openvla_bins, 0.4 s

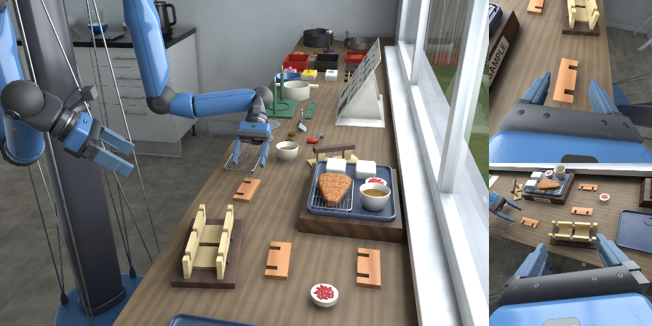R -248 -11 957, 77 49 41, 20 43 -88, 94. L 12 -5 1373, -19 90 -39, -96 -9 26, 74. Base. Camera 682, -3 -90 -44

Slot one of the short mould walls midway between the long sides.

128 128 128 128 128 128 255 138 134 155 126 131 130 201 128 128 128
